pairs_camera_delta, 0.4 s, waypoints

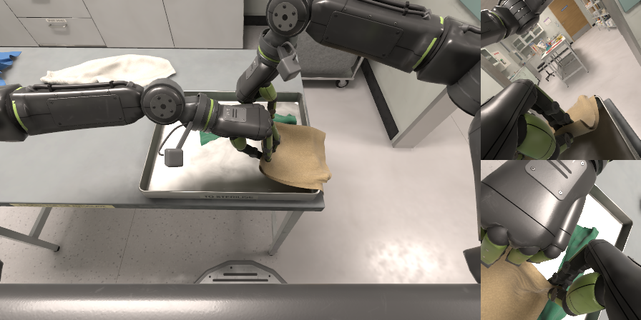R 58 -103 534, 39 49 78, -92 19 34, 0, tips 17 36 125, 25 48 125, 7 47 125, -10 43 56, -22 42 51. L 56 -14 480, 45 48 75, -89 22 39, 0, tips 15 -31 123, 24 -45 124, 6 -45 125, -10 -43 56, -22 -42 51. Base. Head 0 58. Camera 1326, 0 -53 -85

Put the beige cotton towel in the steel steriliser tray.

R: position x=-42 y=+18 z=+29 rotation rx=+0.1 ry=-0.1 rz=+0.0 thumb thumb_x=+2 thumb_y=+29 thumb_z=-13 index index_x=-6 index_y=-15 index_z=-7 middle middle_x=-3 middle_y=-13 middle_z=-8 ring ring_x=+0 ring_y=+0 ring_z=+0 little little_x=+0 little_y=+0 little_z=+0 | L: position x=-43 y=+19 z=+29 rotation rx=-0.1 ry=-0.2 rz=+0.1 thumb thumb_x=+3 thumb_y=-25 thumb_z=-10 index index_x=-6 index_y=+12 index_z=-6 middle middle_x=-2 middle_y=+11 middle_z=-7 ring ring_x=+0 ring_y=+0 ring_z=+0 little little_x=+1 little_y=+1 little_z=+1
